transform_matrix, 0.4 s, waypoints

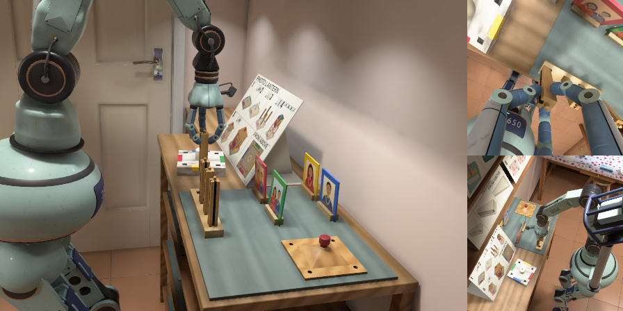R 341 -15 177, 0 0 -100, -3 -100 0, 16, tips 0 -14 146, 15 8 146, -16 8 146. Base. Camera 127 -1054 533, 26 90 -35, 97 -25 6
matrix: 1.000 -0.027 0.001 0.341 -0.027 -1.000 -0.001 -0.015 0.001 0.001 -1.000 0.177; gripper: 0.016; thumb: 0.000 -0.014 0.146; index: 0.015 0.008 0.146; middle: -0.016 0.008 0.146
base: 0.000 0.000 0.000

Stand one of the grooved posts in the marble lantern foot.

matrix: 0.996 -0.094 -0.004 0.382 -0.094 -0.996 0.000 0.066 -0.004 0.000 -1.000 0.185; gripper: 0.001; thumb: 0.000 -0.008 0.143; index: 0.004 0.003 0.141; middle: -0.004 0.004 0.141
